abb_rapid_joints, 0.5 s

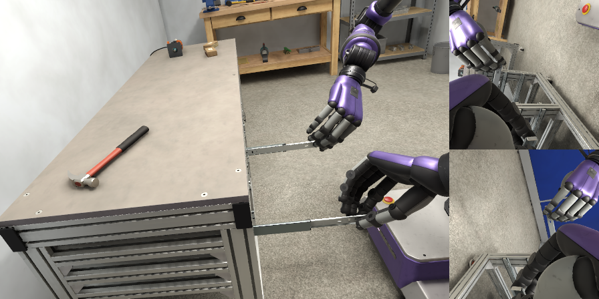R joints 27 43 -66 124 14 -43 -25, 570 -93 621, 64 0 -77, 0 100 0, 1, tips 26 68 217, 37 95 221, 7 96 219, -22 89 213, -48 92 191. L joints -5 50 -23 124 52 -37 -71, 571 300 621, 64 0 -77, 0 100 0, 1, tips 26 -68 217, 36 -95 220, 7 -96 219, -22 -90 213, -49 -93 191. Torso joints 405. Camera 832 874 1208, 9 -86 -50, -99 -1 -15
T_ROB_R: MoveAbsJ [26.6,42.7,-66.0,123.6,13.6,-43.1,-24.8], vmax, fine, tool0;
T_ROB_R: g_MoveTo 1.3;
T_ROB_R: Set_thumb [26.4,67.9,217.4];
T_ROB_R: Set_index [36.8,94.9,220.6];
T_ROB_R: Set_middle [6.8,96.0,219.2];
T_ROB_R: Set_ring [-21.8,88.9,213.0];
T_ROB_R: Set_little [-47.8,92.2,191.1];
T_ROB_L: MoveAbsJ [-5.3,49.9,-23.1,123.8,52.3,-37.2,-71.4], vmax, fine, tool0;
T_ROB_L: g_MoveTo 1.2;
T_ROB_L: Set_thumb [26.0,-68.1,217.0];
T_ROB_L: Set_index [36.0,-95.1,220.0];
T_ROB_L: Set_middle [6.8,-95.9,219.2];
T_ROB_L: Set_ring [-21.7,-89.6,213.0];
T_ROB_L: Set_little [-48.5,-92.7,191.3];
Set_torso [405.4];

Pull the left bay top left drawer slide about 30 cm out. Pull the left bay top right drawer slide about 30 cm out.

T_ROB_R: MoveAbsJ [26.5,42.7,-66.0,124.0,13.3,-43.6,-24.8], vmax, fine, tool0;
T_ROB_R: g_MoveTo 23.7;
T_ROB_R: Set_thumb [26.3,54.7,217.5];
T_ROB_R: Set_index [37.0,111.8,219.8];
T_ROB_R: Set_middle [6.9,109.5,219.4];
T_ROB_R: Set_ring [-21.7,108.6,213.0];
T_ROB_R: Set_little [-49.7,110.9,191.1];
T_ROB_L: MoveAbsJ [-5.7,50.0,-22.8,124.3,51.8,-37.4,-70.9], vmax, fine, tool0;
T_ROB_L: g_MoveTo 24.3;
T_ROB_L: Set_thumb [25.8,-53.7,217.1];
T_ROB_L: Set_index [36.1,-111.9,220.2];
T_ROB_L: Set_middle [6.6,-109.3,218.5];
T_ROB_L: Set_ring [-21.7,-109.3,212.9];
T_ROB_L: Set_little [-48.5,-107.5,191.2];
